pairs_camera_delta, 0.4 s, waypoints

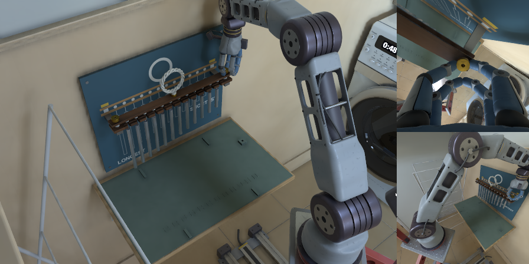R 112 -218 1352, 1 70 72, 38 -66 64, 18, tips 18 -16 146, 18 18 146, -18 5 142, -18 -7 142. Base. Camera 1165, -1 -70 -71

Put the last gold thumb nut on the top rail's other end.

position x=-13 y=+8 z=-7 rotation rx=+0.6 ry=+36.5 rz=+37.6 grip=-14 thumb thumb_x=+0 thumb_y=+16 thumb_z=-7 index index_x=+0 index_y=-23 index_z=-10 middle middle_x=+0 middle_y=-10 middle_z=-6 ring ring_x=+0 ring_y=+11 ring_z=-6 | base forward=+0 left=+0 turn_left=+0.1
